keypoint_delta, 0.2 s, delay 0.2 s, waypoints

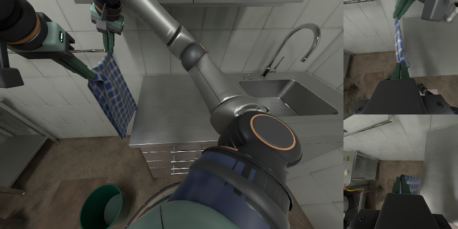R -244 164 484, -44 83 33, 89 44 9, 4. L -230 160 290, -5 82 57, 100 1 8, 3. Head -48 48. Camera 1399, 0 74 67, 100 0 0

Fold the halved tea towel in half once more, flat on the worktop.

R500500500496498500504502501 L500500496495500499504500499
